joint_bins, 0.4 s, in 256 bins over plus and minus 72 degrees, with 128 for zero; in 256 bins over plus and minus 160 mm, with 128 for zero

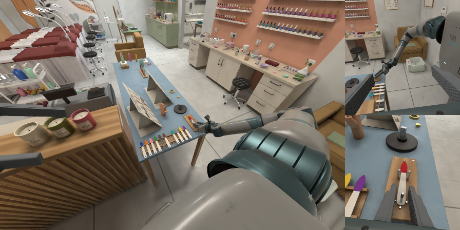R joints -15 73 -33 106 -22 -35 -76, 487 -576 40, 76 -17 -62, -22 -98 0, 25. L joints 55 35 -18 125 -55 82 -15, 399 75 575, -31 -88 -35, -95 29 10, 128. Torso joints 854. Base. Camera 118 -50 781, 55 -42 -72, -60 -80 0

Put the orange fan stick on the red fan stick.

136 125 123 146 138 108 114 51 128 128 128 128 128 128 128 255 128 128 128 128
